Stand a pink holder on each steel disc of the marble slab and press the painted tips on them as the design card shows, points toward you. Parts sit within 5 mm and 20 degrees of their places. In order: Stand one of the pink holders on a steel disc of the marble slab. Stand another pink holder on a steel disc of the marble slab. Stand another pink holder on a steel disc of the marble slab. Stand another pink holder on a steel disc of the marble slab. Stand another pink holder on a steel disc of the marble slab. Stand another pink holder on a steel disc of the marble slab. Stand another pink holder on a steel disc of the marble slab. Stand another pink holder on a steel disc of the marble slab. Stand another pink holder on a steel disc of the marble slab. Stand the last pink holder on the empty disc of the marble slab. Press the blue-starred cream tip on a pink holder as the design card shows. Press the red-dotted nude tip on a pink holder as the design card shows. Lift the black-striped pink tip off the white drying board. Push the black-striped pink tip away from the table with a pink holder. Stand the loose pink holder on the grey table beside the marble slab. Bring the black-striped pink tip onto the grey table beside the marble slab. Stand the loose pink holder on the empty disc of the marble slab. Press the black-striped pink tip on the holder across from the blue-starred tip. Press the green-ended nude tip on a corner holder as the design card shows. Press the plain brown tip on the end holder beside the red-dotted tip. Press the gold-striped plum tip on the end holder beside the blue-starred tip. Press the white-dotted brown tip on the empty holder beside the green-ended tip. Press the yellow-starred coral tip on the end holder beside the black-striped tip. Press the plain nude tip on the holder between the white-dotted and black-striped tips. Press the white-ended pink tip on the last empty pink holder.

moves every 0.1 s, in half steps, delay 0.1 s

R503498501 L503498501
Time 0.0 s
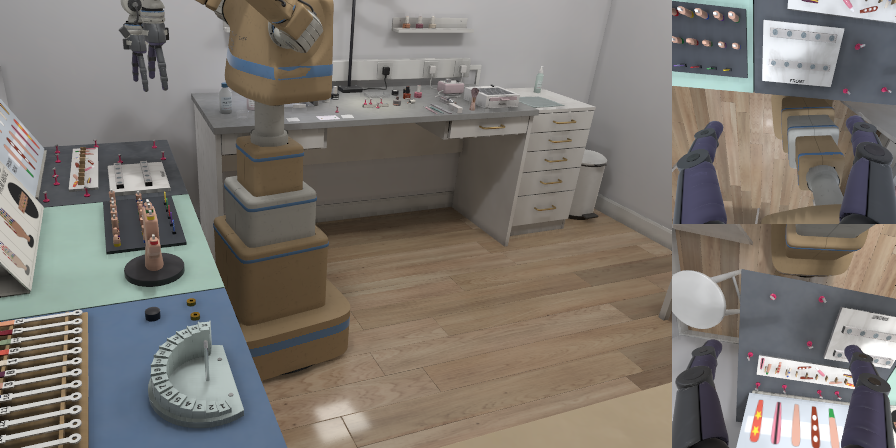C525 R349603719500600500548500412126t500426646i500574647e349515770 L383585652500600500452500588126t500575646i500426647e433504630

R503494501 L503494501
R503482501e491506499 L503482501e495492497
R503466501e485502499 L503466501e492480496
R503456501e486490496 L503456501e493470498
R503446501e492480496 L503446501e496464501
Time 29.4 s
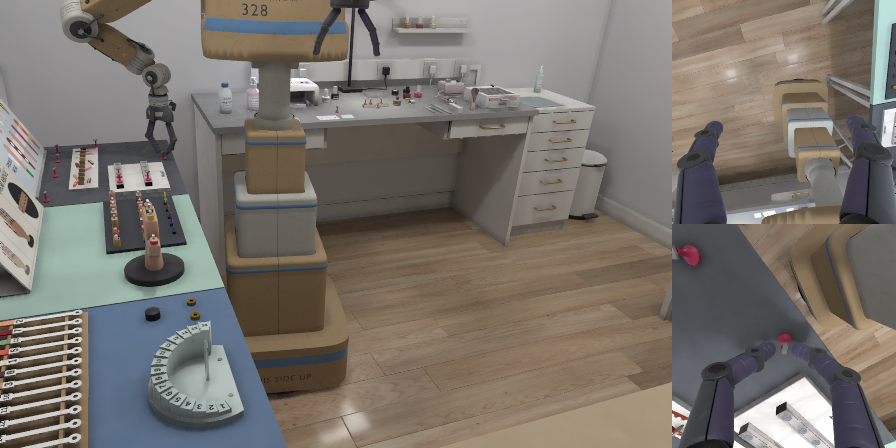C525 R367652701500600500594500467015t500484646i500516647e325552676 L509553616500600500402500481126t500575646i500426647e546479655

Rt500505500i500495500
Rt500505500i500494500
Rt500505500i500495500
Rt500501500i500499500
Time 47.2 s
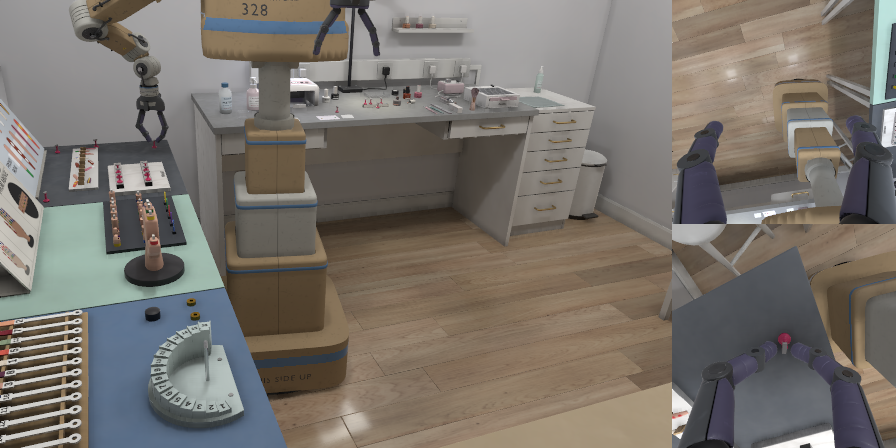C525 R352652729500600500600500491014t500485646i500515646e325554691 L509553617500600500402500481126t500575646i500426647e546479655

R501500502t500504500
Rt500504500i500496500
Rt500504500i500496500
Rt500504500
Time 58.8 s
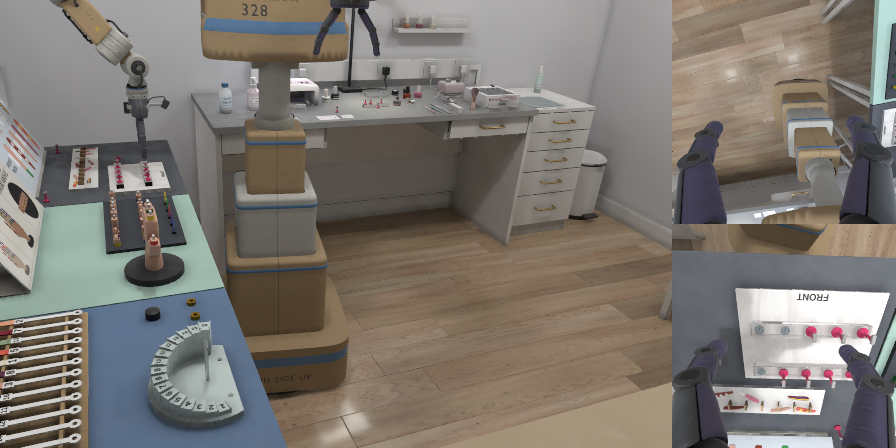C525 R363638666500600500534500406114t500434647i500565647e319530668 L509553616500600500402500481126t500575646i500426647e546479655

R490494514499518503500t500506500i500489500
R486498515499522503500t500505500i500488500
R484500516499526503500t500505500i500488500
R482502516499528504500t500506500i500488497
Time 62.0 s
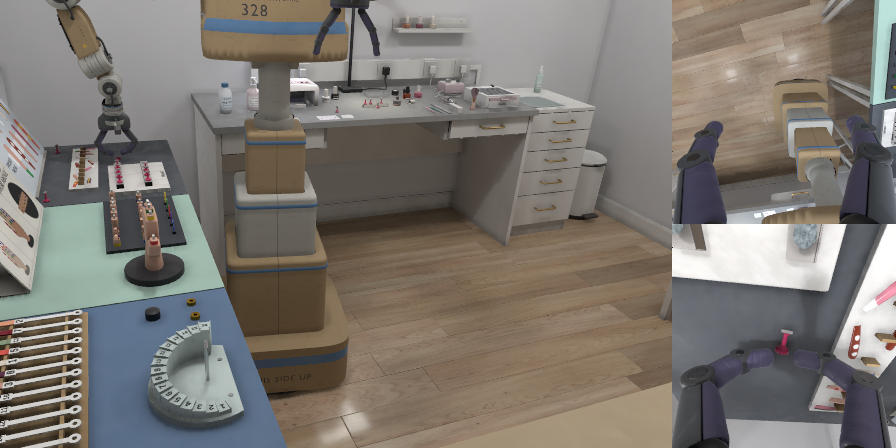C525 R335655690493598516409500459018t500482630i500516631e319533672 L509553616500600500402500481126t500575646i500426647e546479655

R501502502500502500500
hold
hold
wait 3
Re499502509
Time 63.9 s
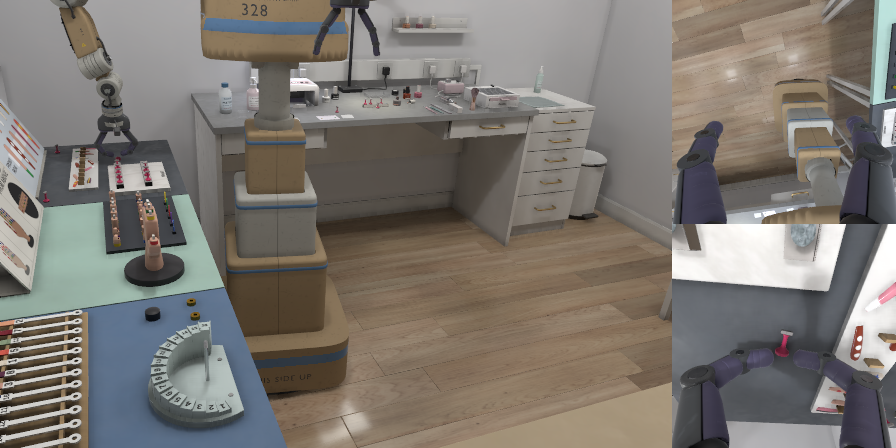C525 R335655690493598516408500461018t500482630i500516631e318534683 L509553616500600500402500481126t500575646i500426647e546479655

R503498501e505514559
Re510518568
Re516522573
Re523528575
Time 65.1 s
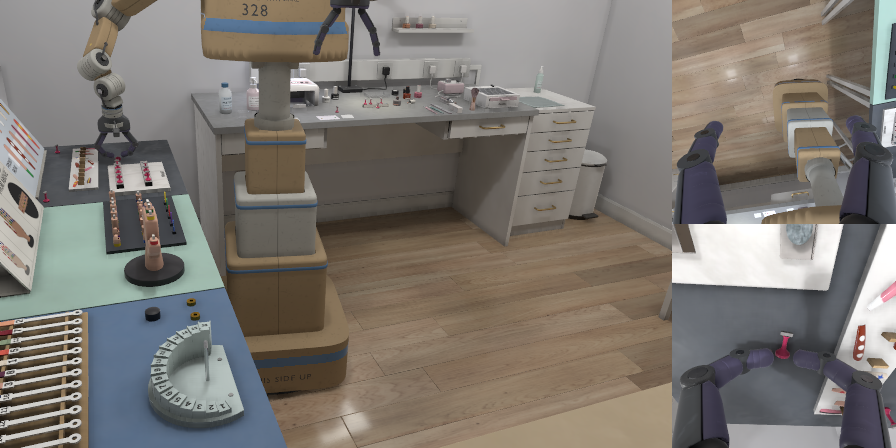C525 R335657690494598516407500464018t500482630i500516631e333551720 L509553617500600500402500481126t500575646i500426647e546479655

R501516502
R501508502t500504500i500496500
R501502502t500505500i500495500
R503500501500502500500t500505500
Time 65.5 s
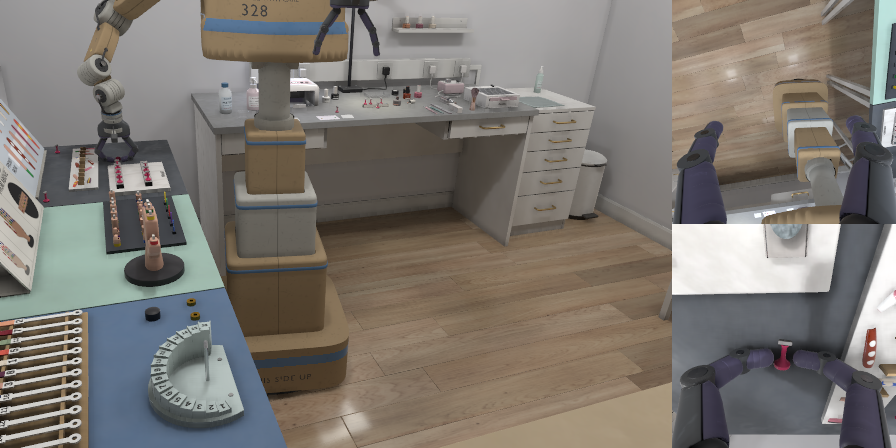C525 R334660690495598517405500470016t500483630i500516630e334554719 L509553617500600500402500481126t500575646i500426647e546479655

Rt500503500i500495500
Rt500503501i500496501
Ri500496501
Rt500503501i500496501
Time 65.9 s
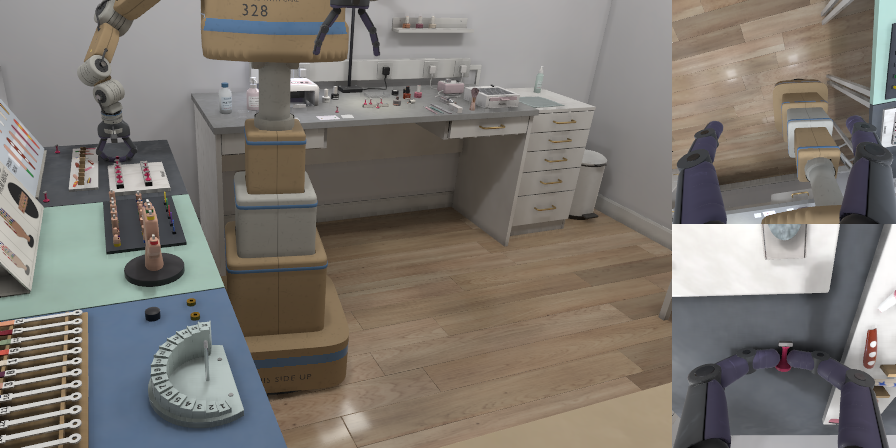C525 R335661690495598517404500470005t500488629i500510630e334554719 L509553617500600500402500481126t500575646i500426647e546479655

Rt500503500i500498500
Rt500500499i500498498
Rt500500499i500497498
hold
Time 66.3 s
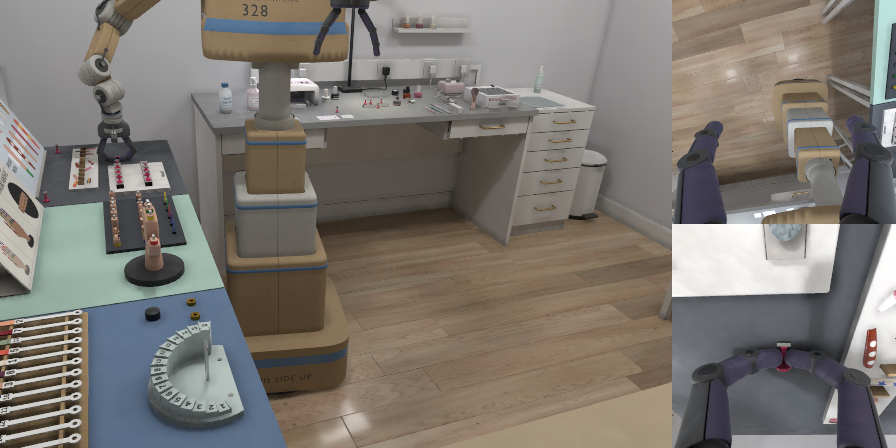C525 R335660690495598517404500470001t500490630i500508630e334554719 L509553617500600500402500481126t500575646i500426647e546479655

R501496502t500502500i500496499
R501492502
R501484502i500497499
R503478501i500498499
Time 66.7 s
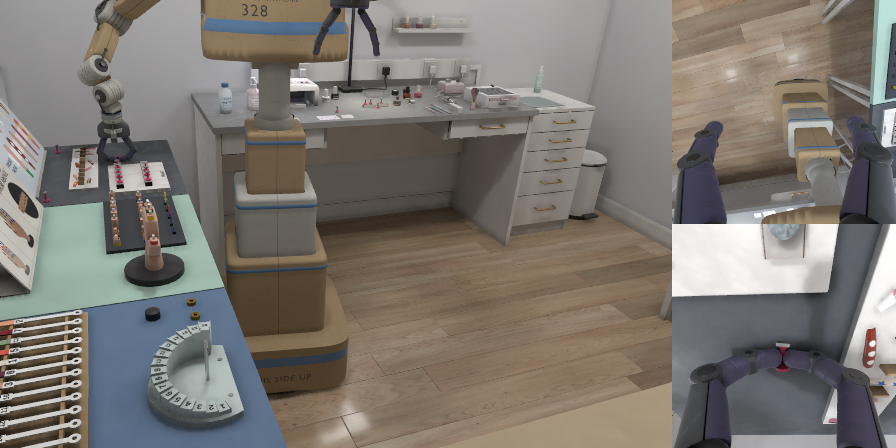C525 R334660690495598517404500470001t500490630i500507630e334554719 L509553617500600500402500481126t500575646i500426647e546479655

R503472503e501490508
R503468503498498501500e508494518
R506474511490478495500e530492551
R509486520480450490500e557492580
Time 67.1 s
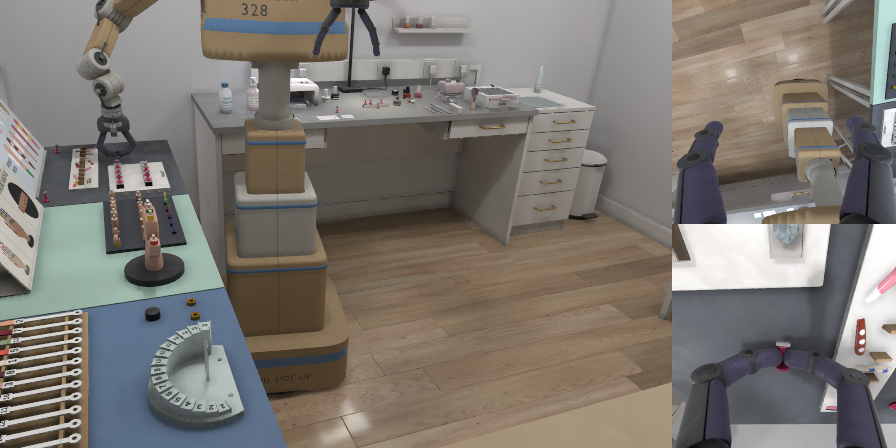C525 R335655690495599516405500470001t500490630i500507630e334551722 L509553616500600500402500481126t500575646i500426647e546479655

R510492530473430484500e574490587
R511494534469418477500e572496571
R511494534471412470500e547502539
R511496532476410466500i500497499e516516503
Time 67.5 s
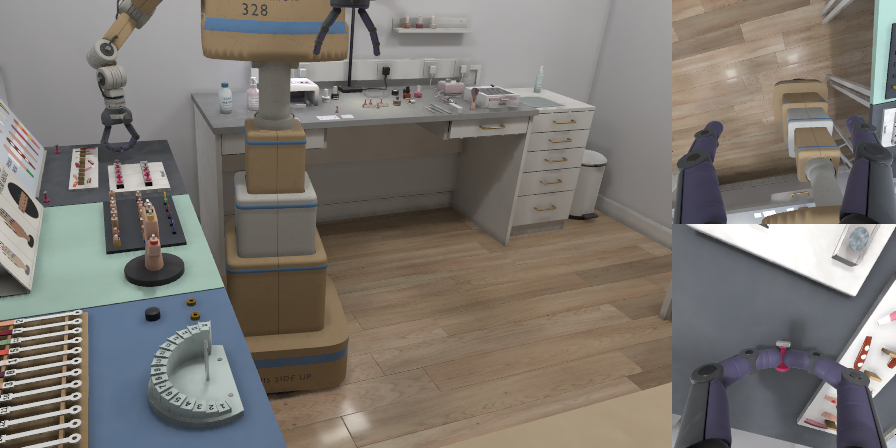C525 R337653695504600498429501430001t500490630i500507630e348550738 L509553617500600500402500481126t500575646i500426647e546479655

R511496528482412464500t500503498e477518470
R513496525488412460500e440506440
R513496525497412459500i500496498e413496411
R515498527502410457500e405494382
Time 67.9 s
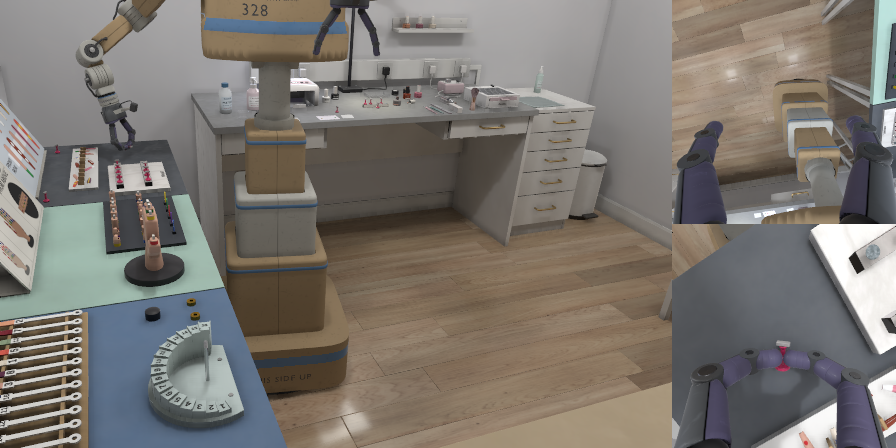C525 R340653701533594495486500401000t500491630i500507630e344552733 L509553617500600500402500481126t500575646i500426647e546479655

R517498526511410458500e414496356
R513496527517410463500e441514349
R510496528525408466500
R511496526529410473500
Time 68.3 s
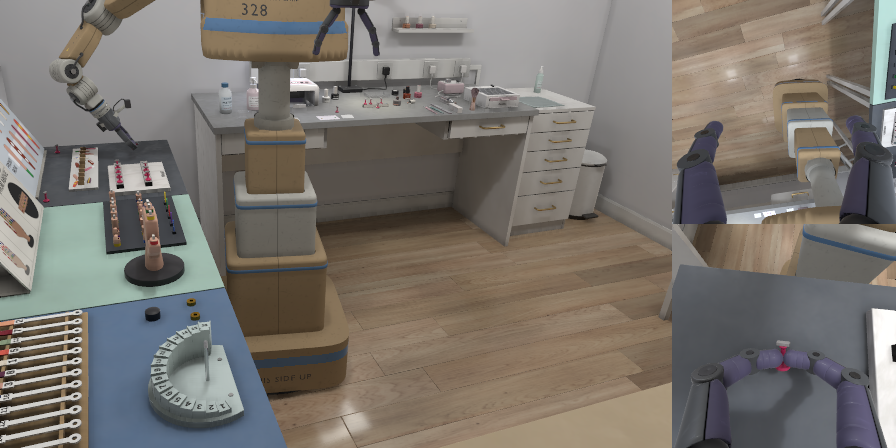C525 R345653707553579529549499413000t500491629i500507630e328553707 L509553616500600500402500481126t500575646i500426647e546479655

R512496523531418479500
R513498521531428485500
R511500520528432490500
R511500520529432492500
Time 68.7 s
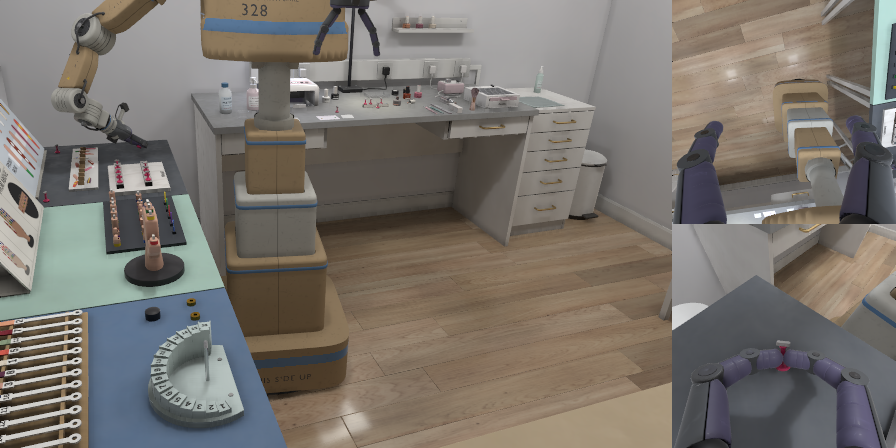C525 R348653712537560571589499454000t500491629i500507630e332563682 L509553616500600500402500481126t500575646i500426647e546479655

R513504521530432496500
R508506516527440499500
R506510513520452502500
R503508508512468504500
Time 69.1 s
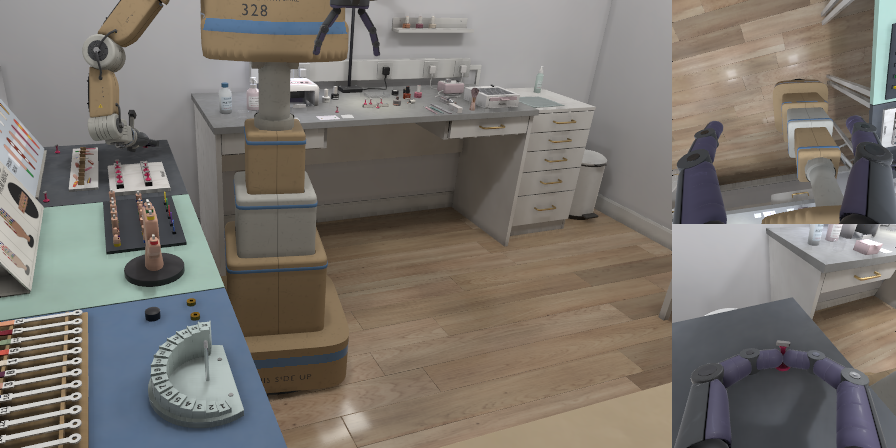C525 R350653717503542591600499497000t500491629i500507630e346573665 L509553616500600500402500481126t500575646i500426647e546479655

hold
Rt500502499
Ri500497499
hold
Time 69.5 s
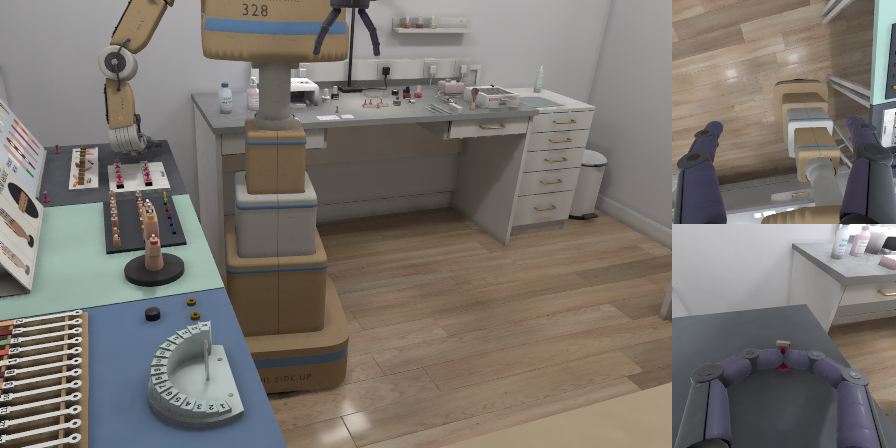C525 R350654718490537592599500511000t500491629i500507630e354578662 L509553617500600500402500481126t500575646i500426647e546478655

R503504501
R503514501
R500516500e528508490
R500510500498498501500e518504490
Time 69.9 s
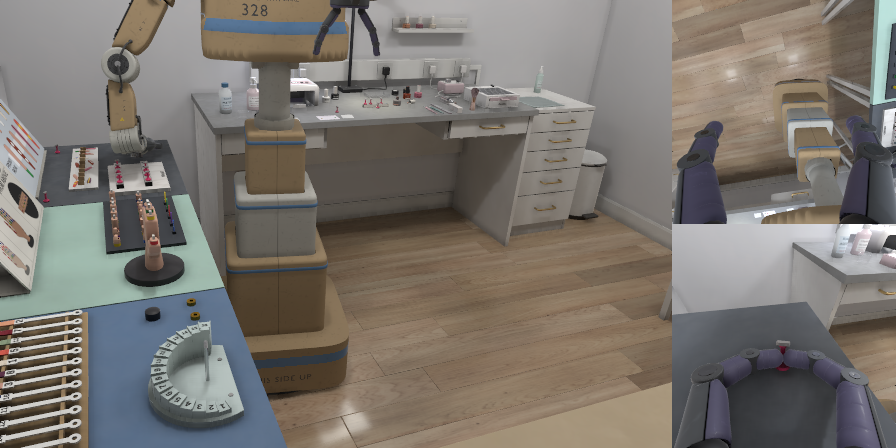C525 R350656717490537592599500511000t500491629i500507631e357579662 L509553616500600500402500481126t500575646i500426647e546479655

Rt500501500i500499499e509502495
Rt500499500i500501500
Rt500497500i500502500
Rt500495500i500504500
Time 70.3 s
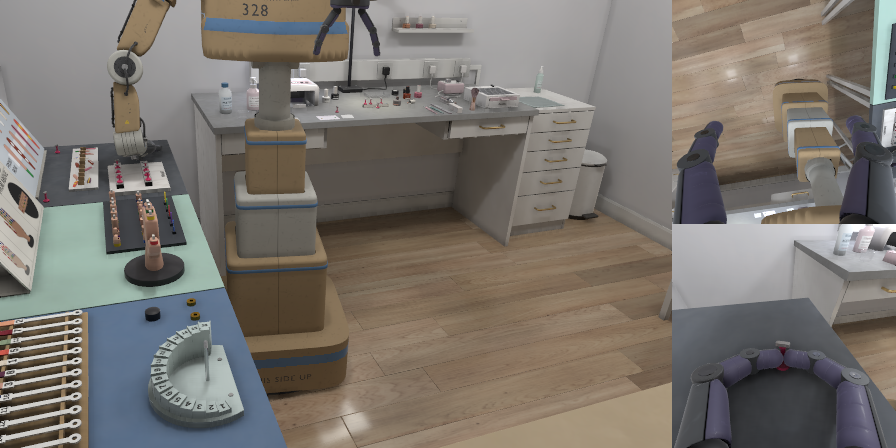C525 R350657717489537592599500512000t500491629i500507631e359580660 L509553616500600500402500481126t500575646i500426647e546478655

Rt500490502i500511500
Rt500492501i500511500
Rt500496500i500507500
hold
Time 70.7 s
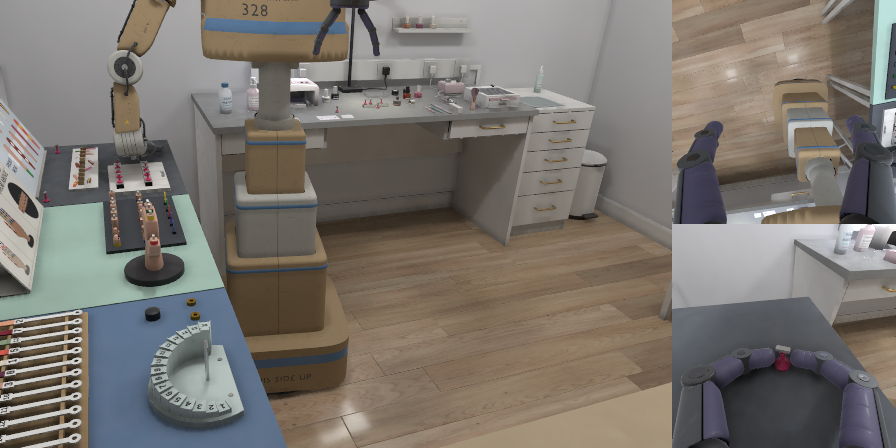C525 R349658717489538592599500512017t500482631i500516631e359580661 L509553617500600500402500481126t500575646i500426647e546478655

hold
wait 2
R503494501
R503488501
R501480504e473482490
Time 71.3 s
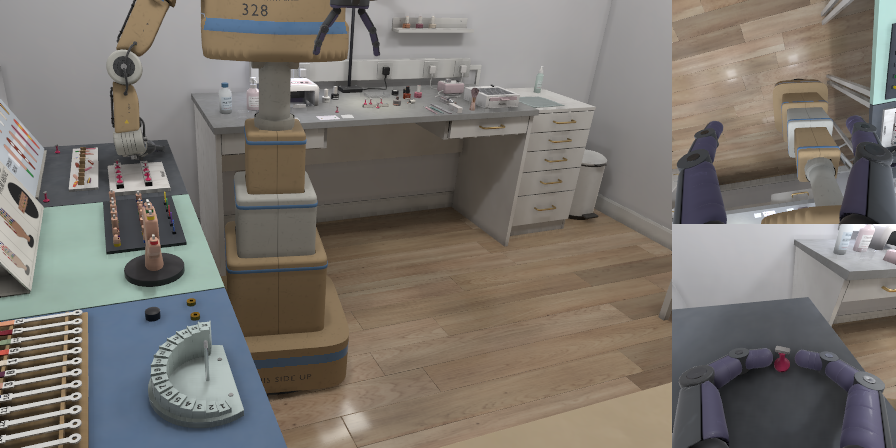C525 R350657717489538592599501512020t500481630i500518631e359580661 L509553616500600500402500481126t500575646i500426647e546478655

R501472504e466474486
R501468502e463470485
R499470504489500498500e439456495
R500472506471500495500
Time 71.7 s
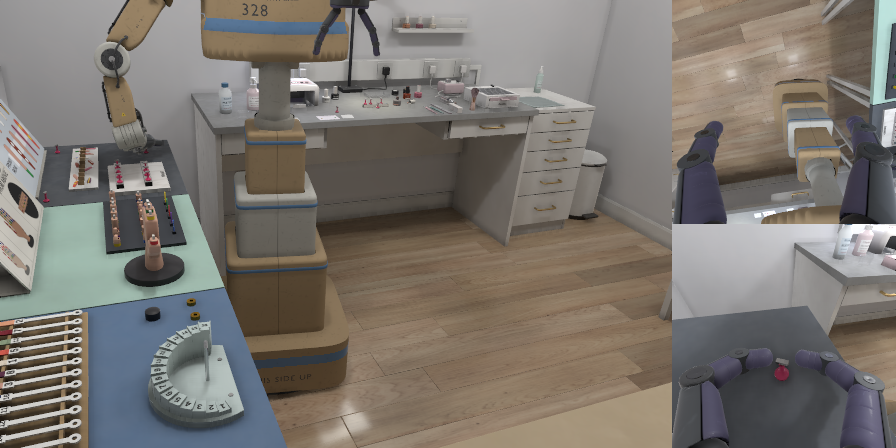C525 R350652717488539591599501512020t500481630i500518631e352575658 L509553616500600500402500481126t500575646i500426647e546479655

R500474506458502493500
R502472506442502492500
R504470505431502489500
R504466507428502488500
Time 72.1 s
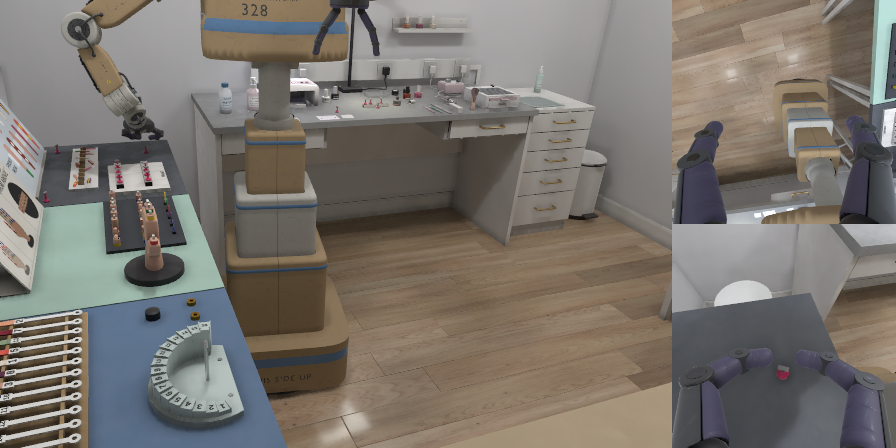C525 R349648718491569572599501512020t500481630i500518631e331557664 L509553617500600500402500481126t500575646i500426647e546478655

R504470507440502491500
R504476505451502493500
R502480506455500492500
R500482506455500492500
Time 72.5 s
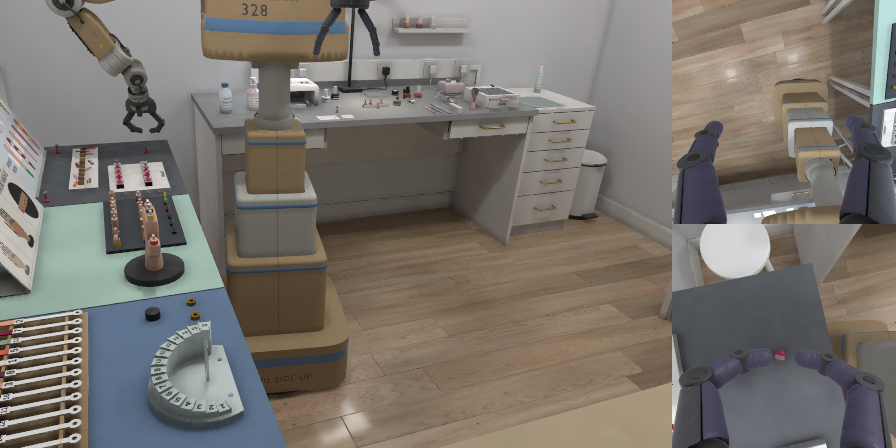C525 R350643718496592539599500511020t500481630i500518631e319537673 L509553617500600500402500481126t500575646i500426647e546479655

R498482507454500494500
R494480506452500495500
R494480506454498496500
R494488506472498497500
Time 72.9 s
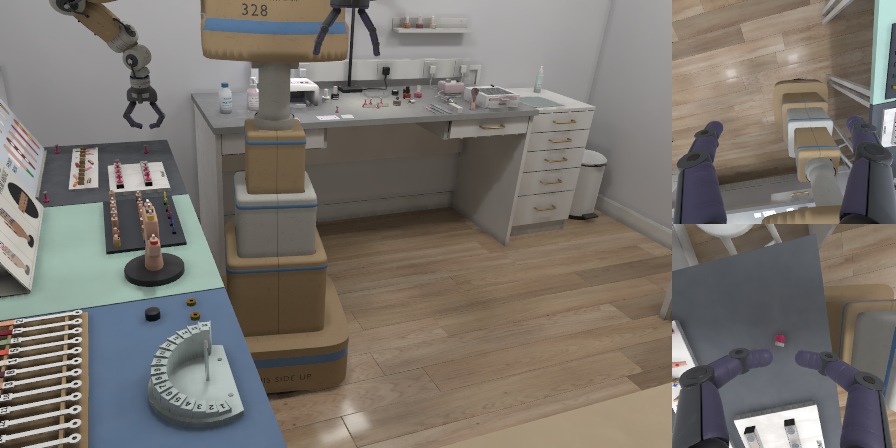C525 R350640718500600509599500510020t500481630i500518631e318535680 L509553617500600500402500481126t500575646i500426647e546479655

R497496505487498500500
hold
hold
Rt500499501i500501501
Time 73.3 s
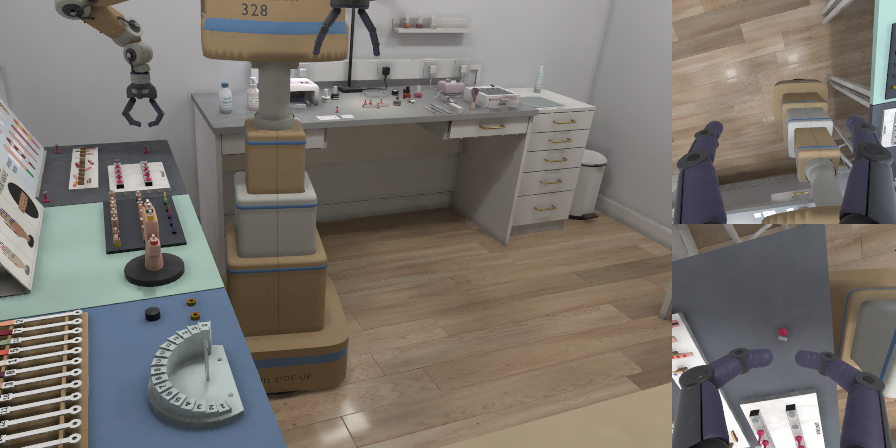C525 R349639718500600500599500511020t500481630i500518631e319538685 L509553616500600500402500481126t500575646i500426647e546479655

Rt500491509i500509508
Rt500475516i500527516
Rt500457516i500542516
Rt500456508i500546508
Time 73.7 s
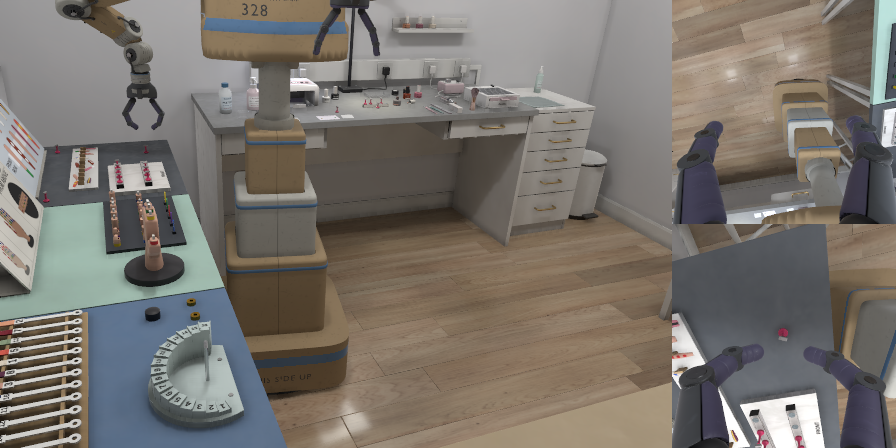C525 R349639718500600500599500511053t500465643i500534643e319539686 L509553617500600500402500481126t500575646i500426647e546479655

Rt500470500
Rt500485497
Ri500505498
hold
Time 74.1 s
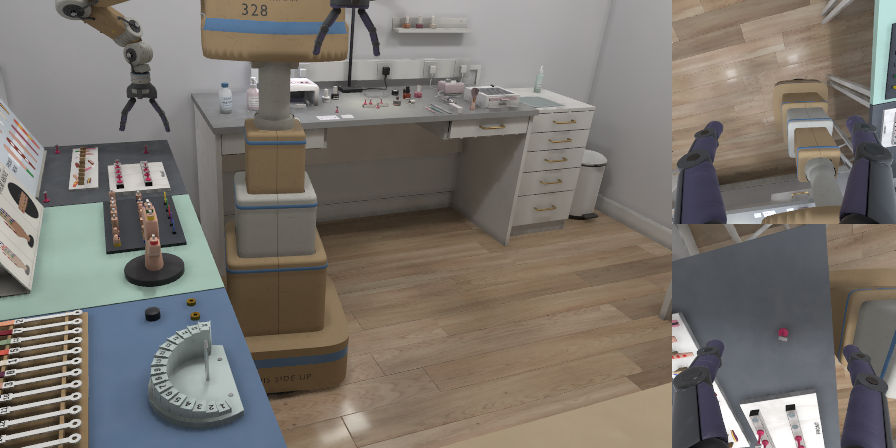C525 R349639718500600500599500512126t500427646i500573647e319539686 L509553617500600500402500481126t500575646i500426647e546479655

hold
R503498501500498500500t500508501i500492500
R503498501500494500500t500513500i500488500
R503500501500490500500t500512500i500488500
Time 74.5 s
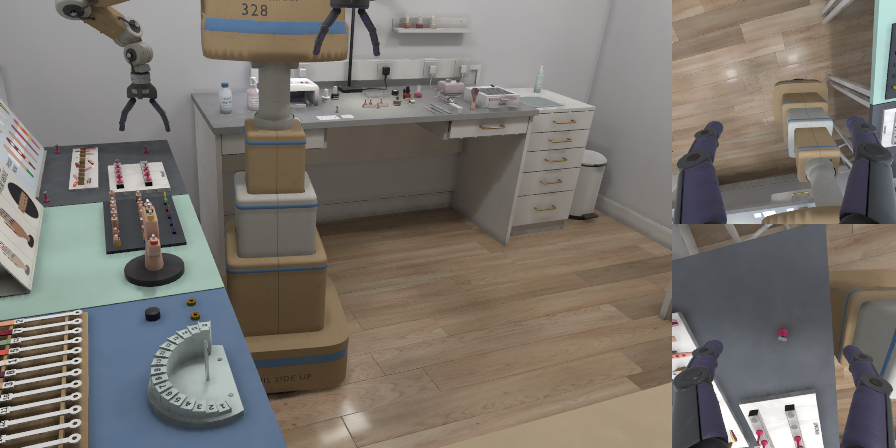C525 R350639718500600500599500513123t500430647i500569647e319539686 L509553617500600500402500481126t500575646i500426647e546479655

R501500502500488500500t500509499i500489499
R500500500500486500500t500506500i500489500
R500500500500484500500t500505500i500489500
R502502499500482500500t500505500i500488500
